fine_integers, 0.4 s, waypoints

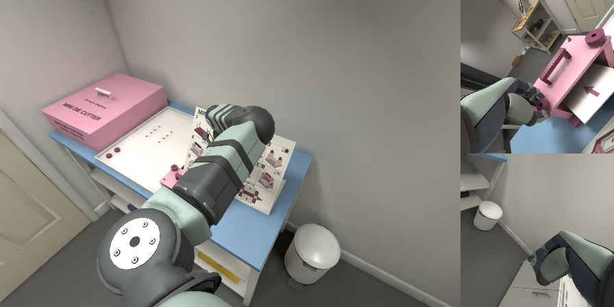R 393 -412 243, -1 0 -100, 94 35 -1, 0, tips 18 37 68, 15 38 104, 5 37 62, -9 34 56. L 297 494 123, -1 -1 -100, 96 29 -1, 20, tips 11 -23 105, 20 -57 106, 4 -55 106, -9 -36 47. Base. Head 54 46. Camera 103 65 754, 40 57 -72, 81 -58 0
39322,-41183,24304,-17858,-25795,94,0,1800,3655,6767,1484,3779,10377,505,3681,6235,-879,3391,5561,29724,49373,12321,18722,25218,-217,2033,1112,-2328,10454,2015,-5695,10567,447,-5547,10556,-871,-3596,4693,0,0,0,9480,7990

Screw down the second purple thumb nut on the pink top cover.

39275,-41166,24329,-17907,-25682,47,0,1856,3673,6723,1415,3911,10412,507,3681,6225,-881,3391,5551,29706,49474,12588,20885,23502,-168,2321,1099,-2255,10370,2031,-5860,10570,446,-5743,10568,-870,-3568,4682,24,-37,-4,9466,7993
